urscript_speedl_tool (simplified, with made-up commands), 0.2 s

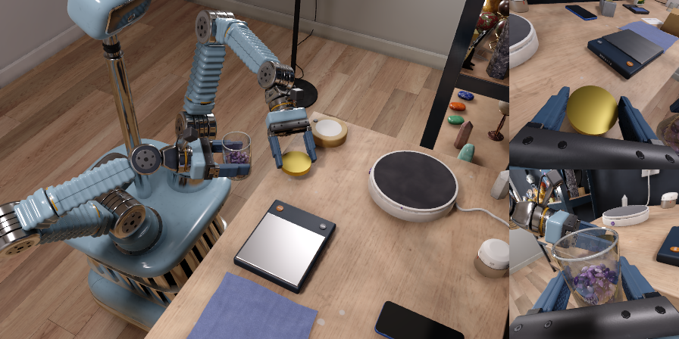R -29 813 861, 96 19 22, 23 1 -97, 70. L 104 824 867, 21 48 -85, -97 0 -24, 73. Camera 1743, 0 70 71, 100 -1 0

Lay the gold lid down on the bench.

right: speedl(in_tool([0.100, 0.220, 0.008, -0.58, -0.01, 0.12]), a=5)
right: rq_move(91)
left: speedl(in_tool([-0.039, -0.005, 0.048, 0.02, -0.01, -0.01]), a=5)
left: rq_move(83)
